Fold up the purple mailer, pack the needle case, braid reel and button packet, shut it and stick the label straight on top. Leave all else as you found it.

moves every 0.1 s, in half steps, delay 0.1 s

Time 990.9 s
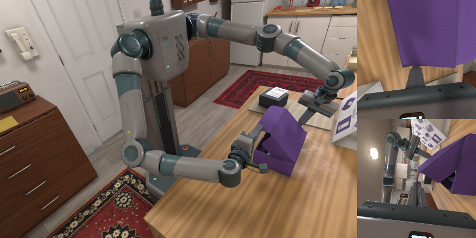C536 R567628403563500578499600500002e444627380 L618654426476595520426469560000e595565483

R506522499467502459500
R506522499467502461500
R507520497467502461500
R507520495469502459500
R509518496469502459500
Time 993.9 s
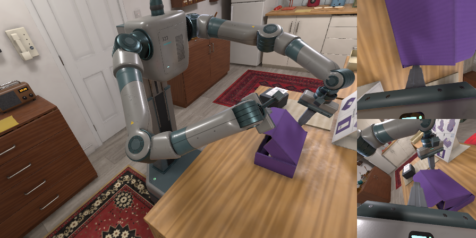C536 R577614410553552567530562428000e458607366 L618654426476595519426469560000e595565483

R530500524482500509500
hold
hold
hold
R498502500
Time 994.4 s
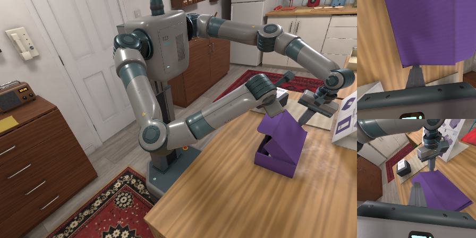C536 R583613416549564559527553420000e469600365 L618654426476595519426469560000e595565483

hold
hold
R500502500
hold
hold
hold
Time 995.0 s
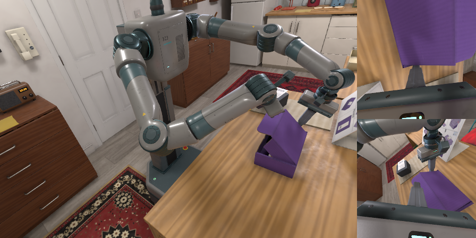C536 R584613416549564559527553420000e469600366 L618654426476595519426469560000e595565483

hold
R491524502497498495500
R485546505494496491500
R478564508490494488500
R476570507489494486500
R476572509485496481500
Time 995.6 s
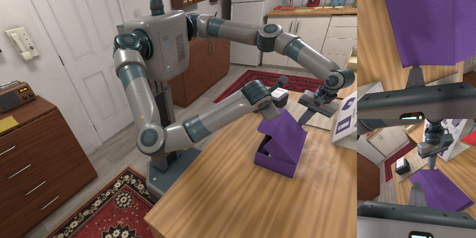C536 R582620417550564558531549419000e466603366 L618654426476595519426469560000e595565483

R480572510481498474500
R482566509476498469500
R489558506473500464500
R494550501471500462500
R498546498469500459500
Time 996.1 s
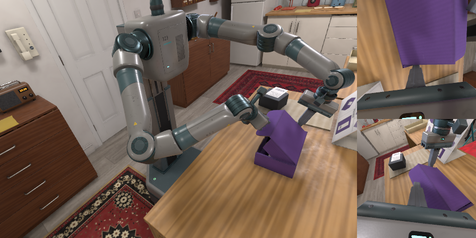C536 R579633419562561549540530413000e455612369 L618654426476595519426469560000e595565483

R501544496469500459500
R503544495467500459500
R505542493467500459500
R508542489468502457500
R511538488470502457500
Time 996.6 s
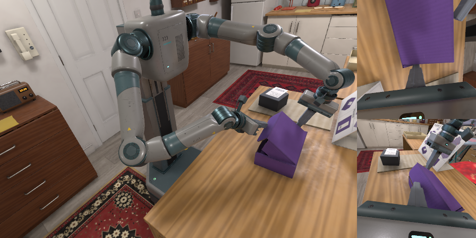C536 R579641419578551538544499410000e444620373 L618654426476595519426469560000e595565483

R511538488469502459500
R511540488471502460500
R508546491473502464500
R501552496481502474500
R494550501
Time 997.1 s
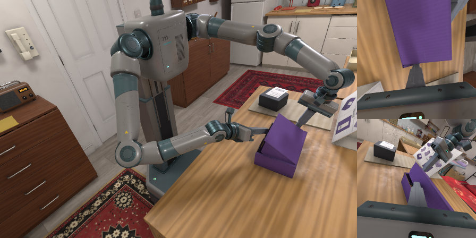C536 R581648417589534529540469414000e436627379 L618654426476595519426469560000e595565483

R493540503
R491524502
R482504511
R470488517501500504500
R471468515507502516500
